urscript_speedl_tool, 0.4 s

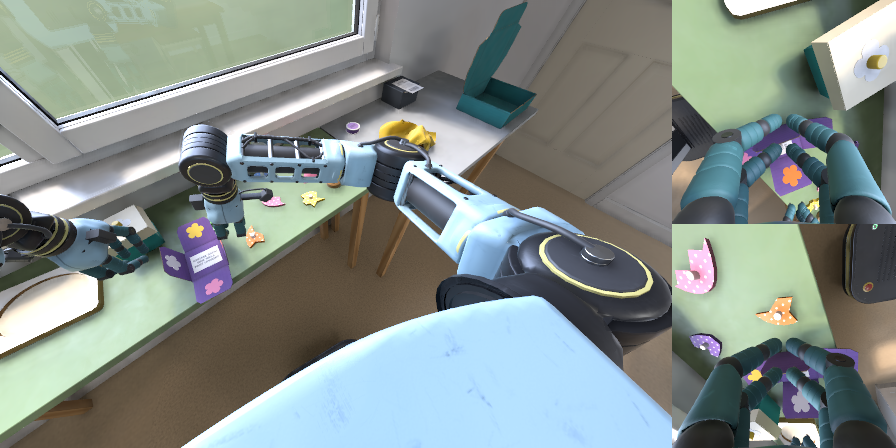R -238 433 291, -21 97 9, 26 15 -95, 3, tips 19 -9 131, 19 10 131, -19 10 131, -19 -10 132. L -420 420 207, 0 97 25, -27 -24 93, 4, tips 19 10 131, 19 -10 131, -19 -10 131, -19 10 131. Base. Camera 530, 0 82 57, 100 0 0

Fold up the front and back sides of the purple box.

speedl(in_tool([-0.039, 0.160, -0.030, -0.18, -0.08, 1.05]), a=5) # right
rq_move(249) # right
set_thumb([0.000, 0.000, 0.000]) # right
set_index([0.000, 0.000, 0.000]) # right
set_middle([0.000, 0.000, 0.000]) # right
set_ring([0.000, 0.000, 0.000]) # right
speedl(in_tool([-0.048, 0.199, 0.004, -0.05, -0.18, 1.00]), a=5) # left
rq_move(248) # left
set_thumb([0.000, 0.000, 0.000]) # left
set_index([0.000, 0.000, 0.000]) # left
set_middle([0.000, 0.000, 0.000]) # left
set_ring([0.000, 0.000, 0.000]) # left
set_base([0.000, 0.000, 0.000])
